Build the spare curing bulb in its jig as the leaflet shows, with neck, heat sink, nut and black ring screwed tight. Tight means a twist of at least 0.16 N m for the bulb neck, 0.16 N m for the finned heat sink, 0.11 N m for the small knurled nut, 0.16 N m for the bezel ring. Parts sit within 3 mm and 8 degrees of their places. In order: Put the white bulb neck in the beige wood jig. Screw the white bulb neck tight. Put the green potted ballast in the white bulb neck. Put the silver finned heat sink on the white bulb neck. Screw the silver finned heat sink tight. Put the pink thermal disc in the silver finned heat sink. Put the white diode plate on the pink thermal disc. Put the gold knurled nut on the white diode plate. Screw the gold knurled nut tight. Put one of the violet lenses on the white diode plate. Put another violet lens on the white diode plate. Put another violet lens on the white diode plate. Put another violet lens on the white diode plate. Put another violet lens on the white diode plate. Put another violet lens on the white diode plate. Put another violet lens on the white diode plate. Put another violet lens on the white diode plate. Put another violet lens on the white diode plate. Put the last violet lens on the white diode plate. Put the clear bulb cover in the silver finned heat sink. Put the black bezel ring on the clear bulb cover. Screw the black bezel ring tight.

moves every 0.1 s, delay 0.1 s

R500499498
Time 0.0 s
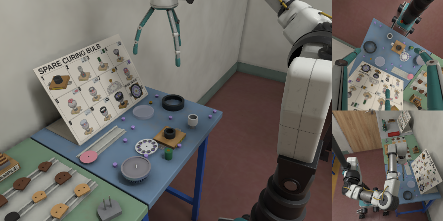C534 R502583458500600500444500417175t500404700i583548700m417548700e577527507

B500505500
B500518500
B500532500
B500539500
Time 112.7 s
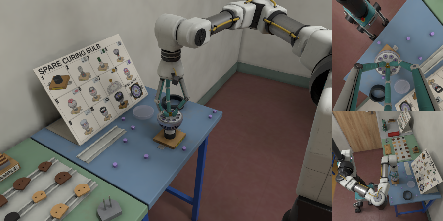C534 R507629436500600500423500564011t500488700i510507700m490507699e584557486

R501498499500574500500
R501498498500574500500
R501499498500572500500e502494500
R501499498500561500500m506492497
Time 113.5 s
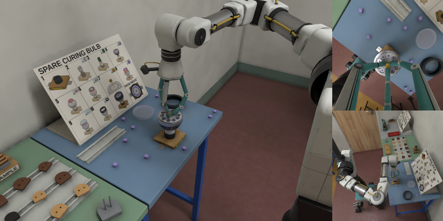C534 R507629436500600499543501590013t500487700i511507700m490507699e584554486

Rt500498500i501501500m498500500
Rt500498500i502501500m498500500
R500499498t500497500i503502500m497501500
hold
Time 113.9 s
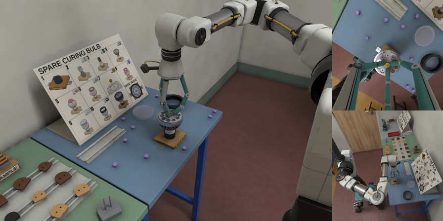C534 R507629436500600500544500590017t500485700i513508700m488508699e584554486

R500499498500498500500i501501500
R500499499500488500500
R500499499500474500500i500499500
R500499499500455500500
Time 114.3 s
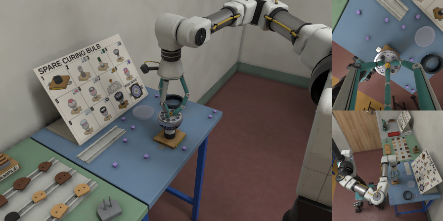C534 R507629436500600500537500593021t500483700i514509700m486509699e584554486

R501499498500440500500
R501499498500430500500e502504501
R500499499500427500500
R500499499500426500500
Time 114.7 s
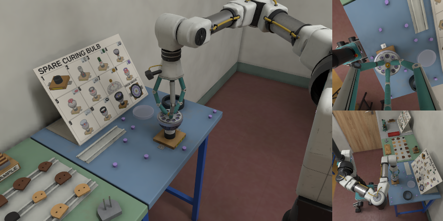C534 R507629436500600500467500595021t500483700i514508700m486509699e584556486

R500499499500426500500
R500499499500426500500e501505501
R500499499500427500500
R500499498501427500500
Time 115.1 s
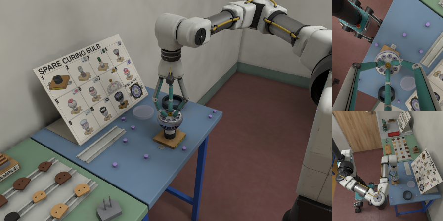C534 R507629436500600500406500534021t500483700i514508700m486509699e584557486

R500499498501426500500e501504501
R501499498500426500500
R501499499500426500500
R501499499500426500500e502505501
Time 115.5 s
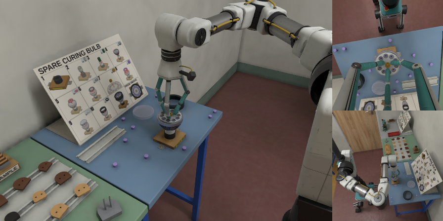C534 R507629436500600500414500449021t500483700i514508700m486509699e584559486

R500499499500426500500
R500499498500426500500
R500499498500427500500e502504501
R500499499501427500500
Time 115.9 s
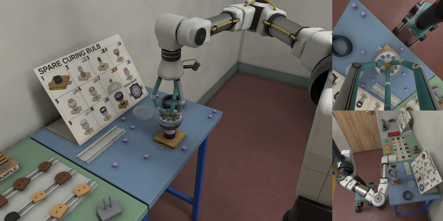C534 R507629436500600499485499401021t500483700i514508700m486509699e584561487

R500499499501426500500
R500499498500426500500e503504502
R500499499500426500500
R501499499500427500500
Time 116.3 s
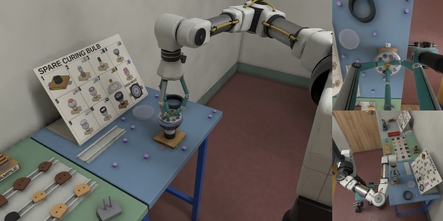C534 R507629436500600500575500434021t500483700i514508700m486509699e583561487

R501499499500426500500e504504502
R500499498500426500500
R500499498500428501500t500504500i497498500m502498500
R500499498500439501500t500506500i495497500m504497500
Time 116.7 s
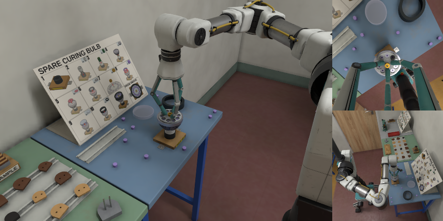C534 R507629436500600500600500505021t500483700i514508700m486509699e583563486

R500499499500454500500t500506500e504501502
R500499499500484500500t500506500i499500500m504498500
R500499499500513500500t500503499i498498499m502499500
R501499498500542500500t500507497i493495497m507496497
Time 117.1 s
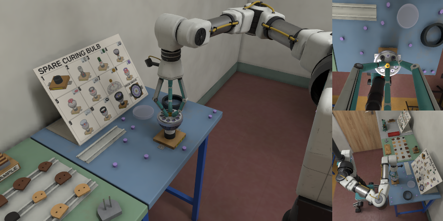C534 R507629436500600500587500548013t500488701i511507700m489507700e583563487

R501499499500559500500t500508497i489493496m509494496
R501499499500569500500t500507498i491495497m507495497e503498501
R501499499500573500500t500508497i491496496m506494497
R501498499500574500500i491496497m507494497
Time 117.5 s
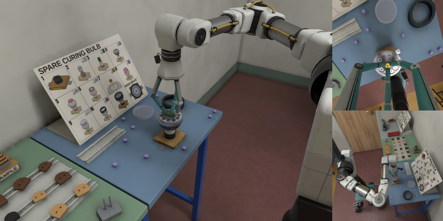C534 R507629436500600500598500482011t500488700i510506700m490507699e584562487

R500499499500574500500e501496500
R500498498500574499500m507494497
R500498498500574499500
R500498498500574500500e501496500
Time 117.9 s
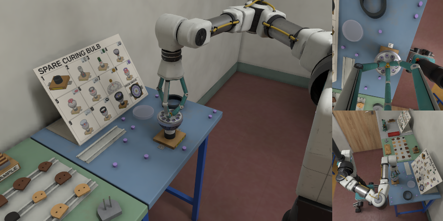C534 R507629436500600500548500412011t500489699i510506700m490507699e584561487

R501499499500574500500
R501498498500574500500
R501499499500574500500e502496500
R500498499500573500500m507492497
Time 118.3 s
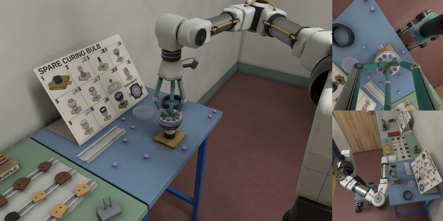C534 R507629436500600500462500407011t500489699i510507700m490507699e584560487

R500498498500573500500
R500498498500574500500
R500499499500574500500e501496500
R500498499500574500500
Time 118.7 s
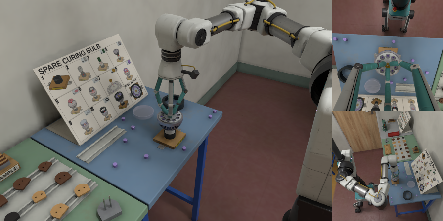C534 R507629436500600500404500471011t500489699i510507700m490506699e584559486

R500498499500574500500
R501498499500574500500e502496500
R501498499500574500500
R501498499500574500500
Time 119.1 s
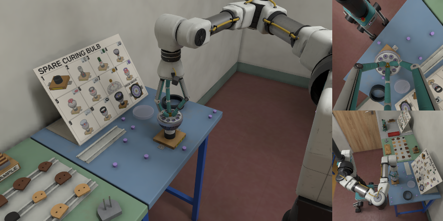C534 R507629436500600500417500555011t500489699i510507700m490506699e584557486

R500499499500574500500e503496501
R500498499500574500500
R500498499500572500500
R501498498500561500500
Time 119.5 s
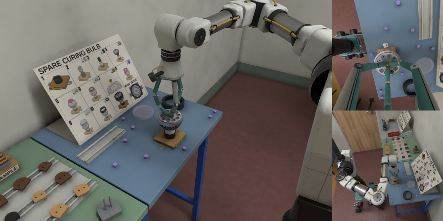C534 R507629436500600500490500600011t500488699i510506700m490506699e584555486

R501498499500547500500t500506498i493497497m505495497e502496500
R501498498500528500500t500502499i498499499m502498499
Rt500499500i501500500m499500500
R501498498500504500500t500499500i501501500m499501500
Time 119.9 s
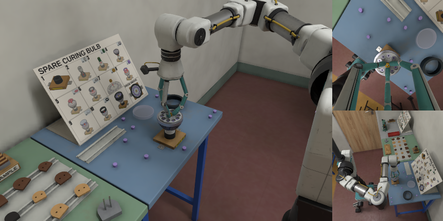C534 R507629436500600499542500591012t500488700i511507700m489507699e584554486

Rt500498500i501501500m498501500
R500498499t500498500i502501500m498501500
Rt500497500i503501500m497501500
hold
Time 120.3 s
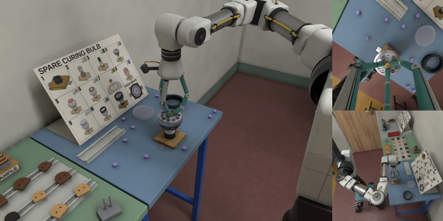C534 R507629436500600499544500590017t500485700i513508700m487508699e584554486

R500499498501498500500
R500499498501488500500
R501499498500474500500
R501499499500455500500
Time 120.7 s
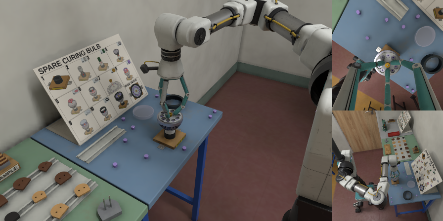C534 R507629436500600500532500595021t500483700i515508700m485508699e584554486

R501499499500440500500e502504501
R500499499500430500500
R500498498500427500500
R500499498500426500500
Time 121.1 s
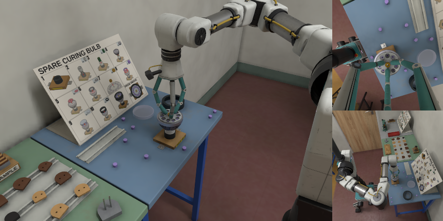C534 R507629436500600500467500595021t500483700i515508700m485508699e584556486

R500499499500426500500e501506501
R500499499500426500500
R500498499500427500500e502503501
R500499499500427500500
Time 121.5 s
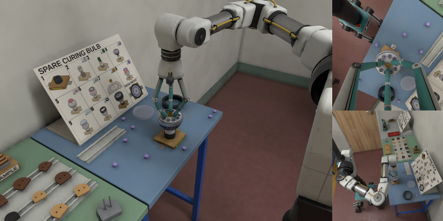C534 R507629436500600500406500534021t500483700i515508700m485508699e584558486

R500499499500426500500
R500499499500426500500e503504502
R501499498500426500500
R501499498500426500500
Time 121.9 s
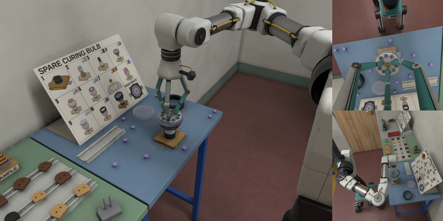C534 R507629436500600500414500449021t500483700i515508700m485508699e584559486

R501499498500426500500e502504501
R500499499500426500500
R500498499500427500500
R500499498500427500500e501505501
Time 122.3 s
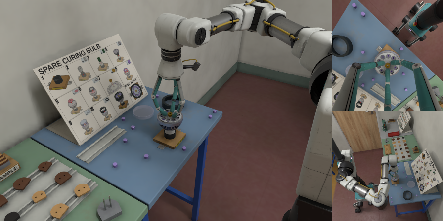C534 R507629436500600500485500401021t500483700i515508700m485508699e584560487

R500499498500426501500
R500499499500426501500
R501499499500426501500e503504501
R501499499501427500500
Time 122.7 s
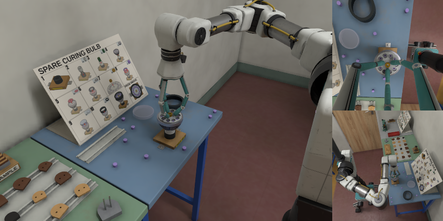C534 R507629436500600499567500426021t500483700i515508700m485508699e584562487

R500498498501426500500
R500499498501426500500e500502500
R500499499500428500500t500503500i497498500m502499500
R500499499500439500500t500505500i495497500m504498500
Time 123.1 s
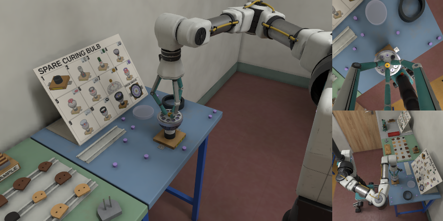C534 R507629436500600500599500516020t500484700i515508700m486508699e583562486

R500498499500455500500t500505500i495497500
R500499498500484500500t500506500i495497500m504498500
R501500498500512500500t500500499i499499499m504498500
R501500498500541500500t500505498i494496497m505497498e503498501
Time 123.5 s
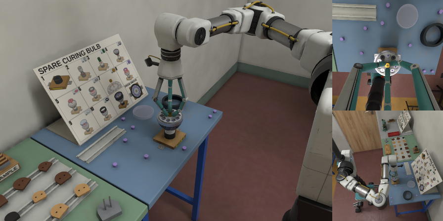C534 R507629436500600500589500545013t500488700i511506701m489507700e583563486

R501500499500560500500t500511495i485491493m513492494
R500500499500570500500t500518493i477488490m518488491
R500501499500573500500t500519493i476488490m519486491e503498501
R500502499500573500500t500515495i480490492m515488493
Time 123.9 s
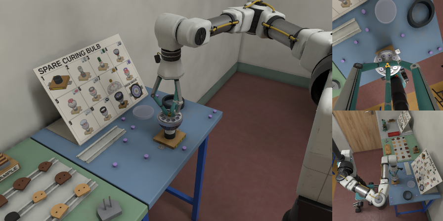C534 R507629436500600500598500481003t500493697i506503698m493506698e584562487

R500503499500574500500i482490493m516489493
R500504499500574500500t500513495i481489491m517488491
R500504499500574500500t500514495i480488491m519487491e501499500
R500504499500574500500e501498500
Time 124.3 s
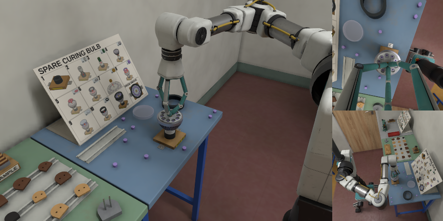C534 R507629436499600500548500412003t500493697i507504698m493506698e584561487

R500505499500574499500e502497501
R500505499500574500500e502500501
R501506499500574500500e501500500
R501506499500574500500e503501501
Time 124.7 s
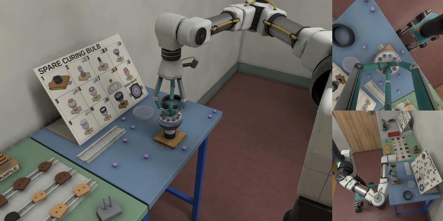C534 R507629436500600500462500407003t500493697i507503698m494506698e583560486

R501506499499574500500e503501501
R501507499499574500500e503501501
R501507499499574499500e502501501
R501508499500573499500e502501501
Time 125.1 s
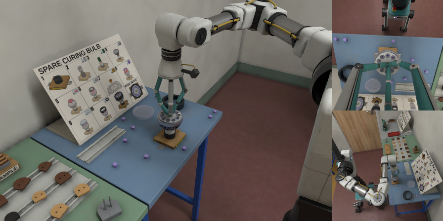C534 R507629436499600500404499471003t500493697i507503698m494506698e584558486

R501508499500573499500e502501501
R501508498500574500500e501501500
R501509498500574500500e504502502
R501509498500574500500e504502502
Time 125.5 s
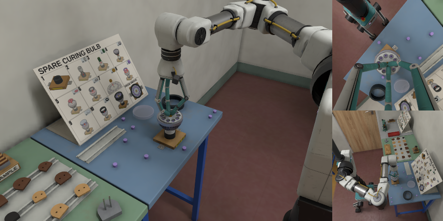C534 R507629436500600500417500555004t500493697i508503698m495507698e584557486

R501510498500574499500e502502501
R500510498499574499500e502502501
R499511498500573499500e501502501
R499511499500562499500e503503502
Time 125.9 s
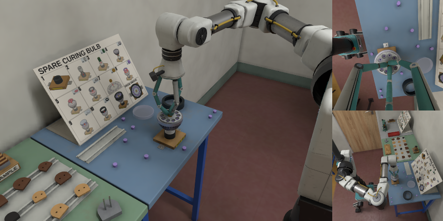C534 R508629436500600500489500599006t500494697i511500698m499510697e584556486

R499511499500549499500e500503500
R498511500500529499500
R499511500500514499500
hold
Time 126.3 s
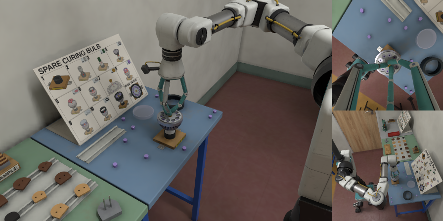C534 R508629436499600500542501591007t500494696i512498698m502512697e584556486

hold
hold
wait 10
R499505501t500512496i476492491m512487493
R499501501t500504499i485498495m504492497
